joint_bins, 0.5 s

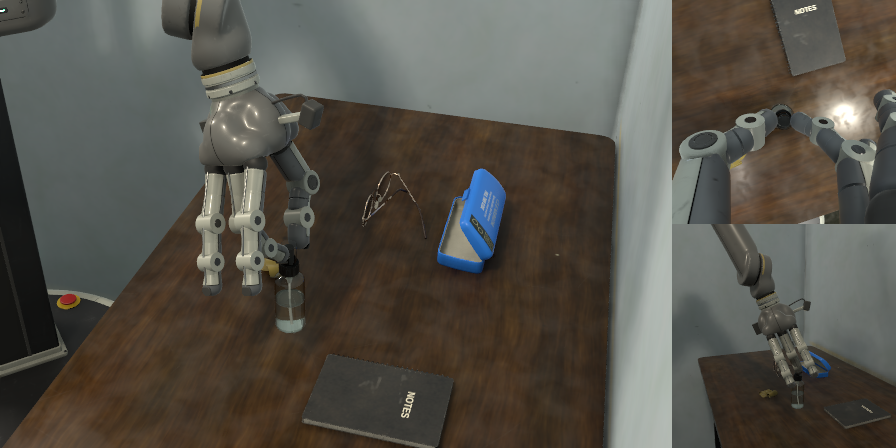R joints -54 43 -27 113 67 13 30, 587 297 858, 38 13 -91, 44 -90 5, 13, tips 0 -19 175, 30 99 175, 0 17 177, -30 99 175. Torso joints 781. Camera 1334 -64 1444, -72 41 -56, 49 87 1

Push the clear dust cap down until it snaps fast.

129 128 130 128 129 127 127 0 128 126 129 128 128 128 128 131 130 128 128 128 128
